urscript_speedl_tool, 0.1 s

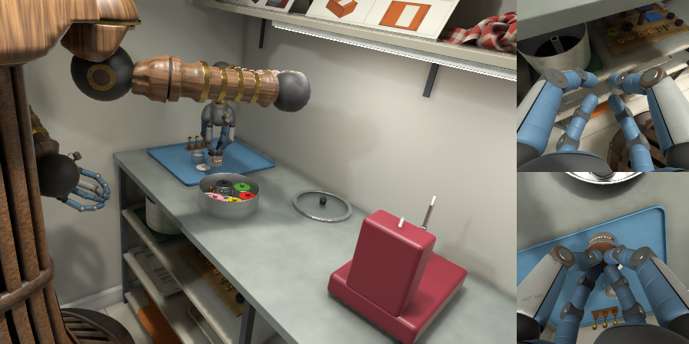R -94 553 1358, 0 100 0, -91 0 42, 10, tips 0 -14 178, 15 0 178, 0 15 179, -15 -1 179. L -473 732 1217, 84 49 23, 52 -60 -61, 29, tips 0 25 178, 24 0 178, 0 -24 178, -24 0 178. Base. Camera 1495, 5 42 91, 99 -12 0

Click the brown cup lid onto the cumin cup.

speedl(in_tool([0.147, -0.071, -0.064, 0.00, 0.00, 0.51]), a=5) # right
rq_move(255) # right
set_thumb([0.000, 0.000, 0.000]) # right
set_index([0.000, 0.000, 0.000]) # right
set_middle([0.000, 0.000, 0.000]) # right
set_ring([0.000, 0.000, 0.000]) # right
speedl(in_tool([0.000, 0.000, 0.000, 0.00, 0.00, 0.00]), a=5) # left
rq_move(217) # left
set_thumb([0.000, 0.000, 0.000]) # left
set_index([0.000, 0.000, 0.000]) # left
set_middle([0.000, 0.000, 0.000]) # left
set_ring([0.000, 0.000, 0.000]) # left
set_base([0.000, 0.000, 0.00])
